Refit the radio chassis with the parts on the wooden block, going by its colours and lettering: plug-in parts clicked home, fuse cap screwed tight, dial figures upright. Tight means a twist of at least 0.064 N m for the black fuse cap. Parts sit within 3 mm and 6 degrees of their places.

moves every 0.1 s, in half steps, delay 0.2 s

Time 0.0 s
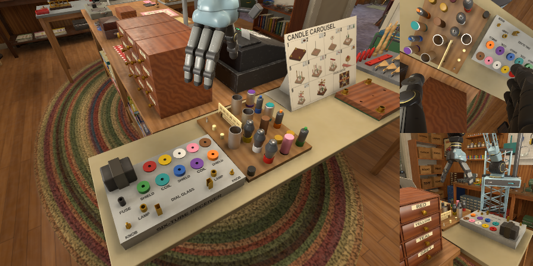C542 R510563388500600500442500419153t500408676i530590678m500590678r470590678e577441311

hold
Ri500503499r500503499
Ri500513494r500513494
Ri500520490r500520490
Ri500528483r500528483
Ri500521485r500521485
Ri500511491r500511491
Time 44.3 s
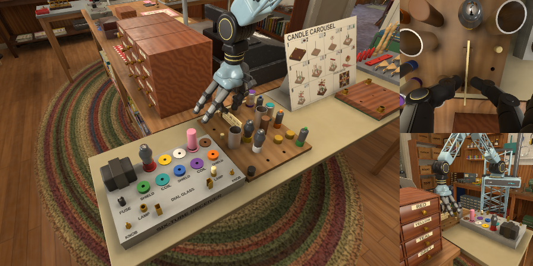C542 R524617408500600500412500452014t500480676i530625657m500517678r470624657e573467341

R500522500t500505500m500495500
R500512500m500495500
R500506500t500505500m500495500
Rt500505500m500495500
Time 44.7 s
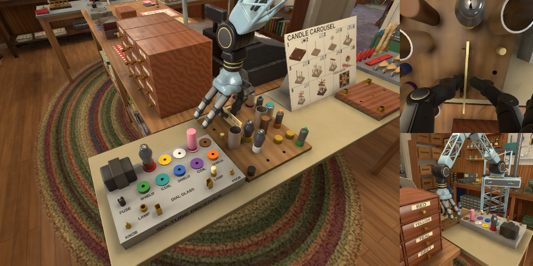C542 R524621408500600500412500452006t500484676i530625657m500513678r470624657e572470342

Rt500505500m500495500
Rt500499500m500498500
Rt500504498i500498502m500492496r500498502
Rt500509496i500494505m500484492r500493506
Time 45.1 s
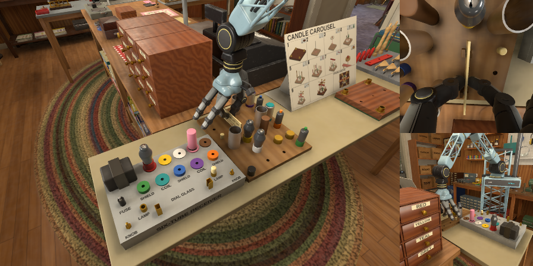C542 R524621408500600500412500452002t500486676i530625657m500511679r470624657e572470342

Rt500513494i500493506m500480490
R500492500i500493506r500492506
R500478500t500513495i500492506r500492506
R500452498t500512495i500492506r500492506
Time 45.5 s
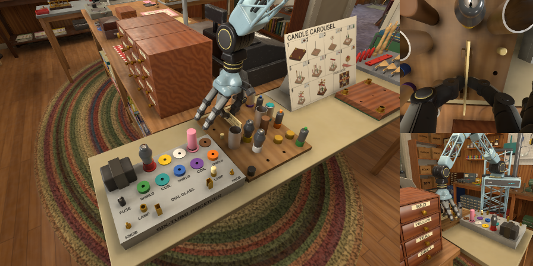C542 R524621408500600500412500452000t500487675i530618663m500509678r470616664e572470342

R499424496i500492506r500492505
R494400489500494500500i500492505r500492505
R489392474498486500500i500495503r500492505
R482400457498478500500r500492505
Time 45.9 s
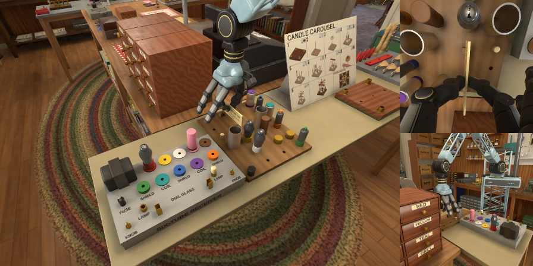C542 R523605407500600500414500449000t500488675i530607671m500509678r470606671e575462337

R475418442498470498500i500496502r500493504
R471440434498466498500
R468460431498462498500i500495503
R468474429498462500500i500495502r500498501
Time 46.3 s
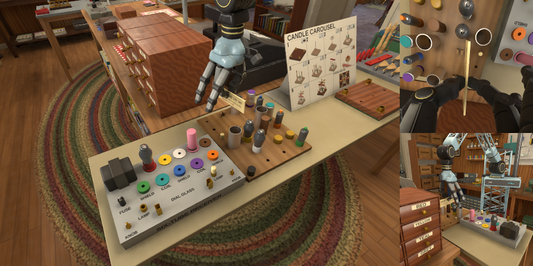C542 R519590397500600500424500435000t500488675i530603672m500509678r470599675e578451326

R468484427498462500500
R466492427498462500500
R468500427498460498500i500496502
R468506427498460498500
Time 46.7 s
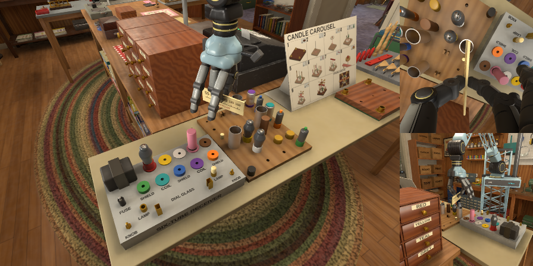C542 R512587382500600499445499417000t500488675i530598675m500509678r470598676e578446320

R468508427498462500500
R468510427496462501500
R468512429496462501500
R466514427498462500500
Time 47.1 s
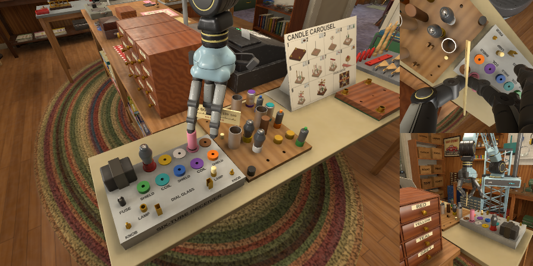C542 R506588367501600498469498405000t500488675i530595676m500509678r470598676e577444316

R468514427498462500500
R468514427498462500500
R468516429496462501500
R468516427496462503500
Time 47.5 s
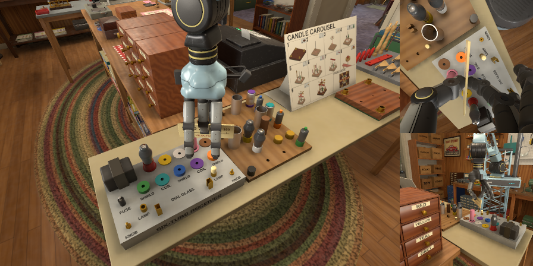C542 R499592351502600497500497400000t500488675i530595677m500509678r470598676e574444315

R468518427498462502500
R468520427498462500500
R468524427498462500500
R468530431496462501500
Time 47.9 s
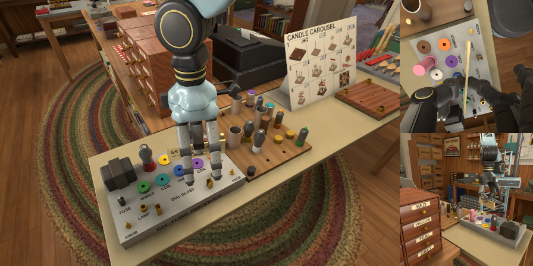C542 R493595338502600496523496403000t500488675i530595677m500509678r470598676e570445314

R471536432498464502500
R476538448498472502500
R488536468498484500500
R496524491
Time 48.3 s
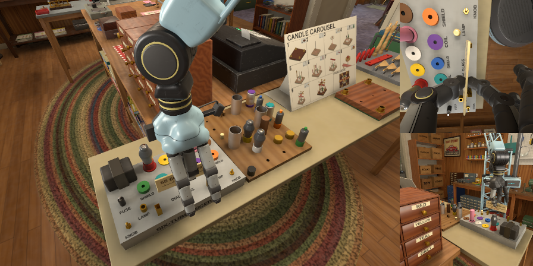C542 R487602324502600496546495412000t500488675i530595677m500509678r470598676e564448316

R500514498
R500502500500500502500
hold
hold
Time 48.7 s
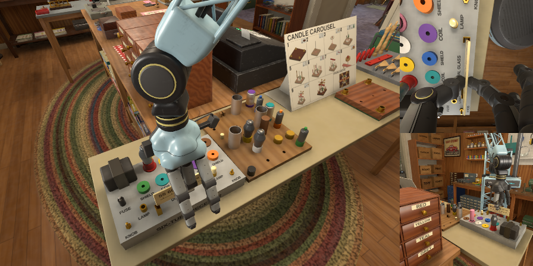C542 R487605323502600495549495413000t500488675i530595677m500509678r470598676e562450317

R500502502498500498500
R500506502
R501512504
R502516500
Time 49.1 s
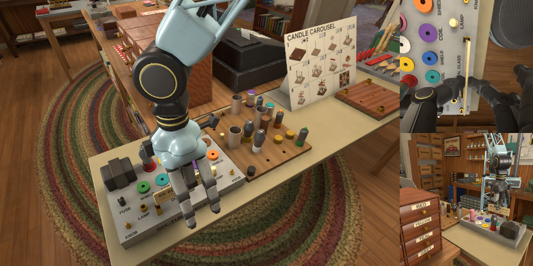C542 R487606323503600494549494413000t500488675i530595677m500509678r470598676e562451318

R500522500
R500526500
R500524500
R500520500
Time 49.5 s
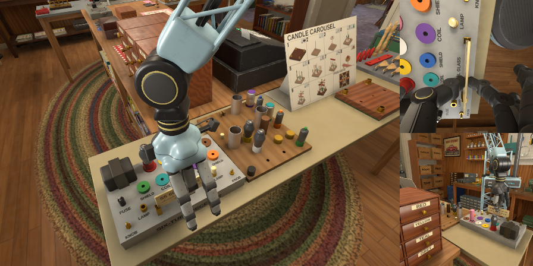C542 R487610323503600494549494413000t500488675i530595677m500509678r470598676e560453320

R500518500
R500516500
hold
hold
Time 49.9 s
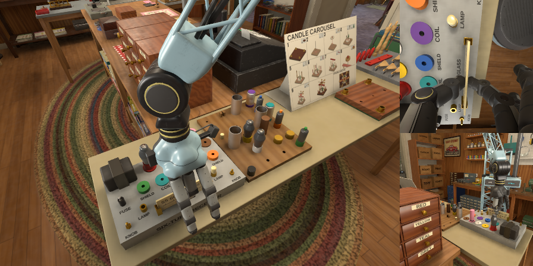C542 R487614323503600494549494413000t500488675i530595677m500509678r470598676e558455321

Rt500509496m500486494
Rt500503499m500495498
Rt500499500m500501500
hold
Rt500499500
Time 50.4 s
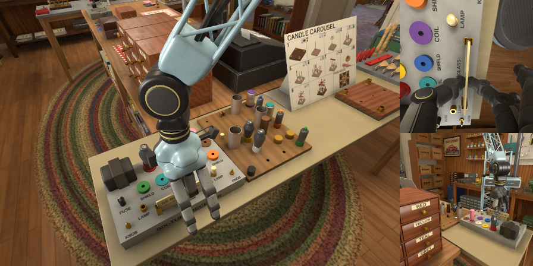C542 R487614323503600494549494413001t500487675i530595677m500511678r470598676e558455321

Rt500499500m500500499
Rt500497500m500502500
Rt500494500i500510495m500506500r500509495
Rt500494500i500517491m500506500r500516491
Rt500497500i500521487m500504500r500516490
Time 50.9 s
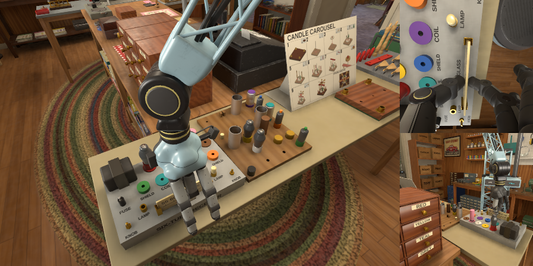C542 R487614323503600494549494413009t500482676i530600674m500514678r470602673e558455321

R500498500i500518487r500513491
Rt500499500i500512491m500501500
R500494500i500508493r500507494
R500484500i500505496
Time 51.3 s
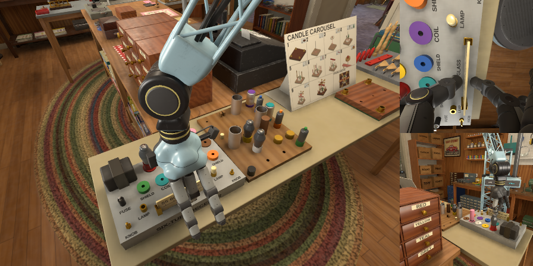C542 R487614323503600494549494413014t500480676i530620661m500517678r470615665e558455321

R502470500t500498500m500502500r500505496
R509458504500502500500t500495500i500504496m500506500r500505496
R523452512500506500500t500492500i500502498m500509500r500506495
R545464524500514500500t500492500m500508500r500505496
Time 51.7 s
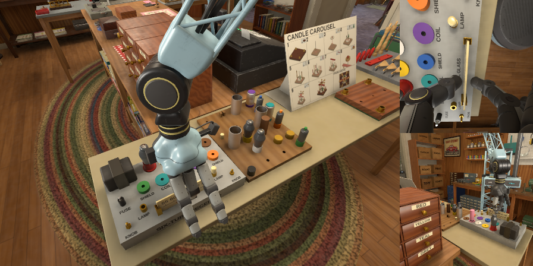C542 R488608324502600494548494412021t500477676i530623658m500521678r470620662e561452319

R568484534502520500500i500503497r500504496
R588508542504526499500r500503497
R595522549504530499500
R599534548504532499500
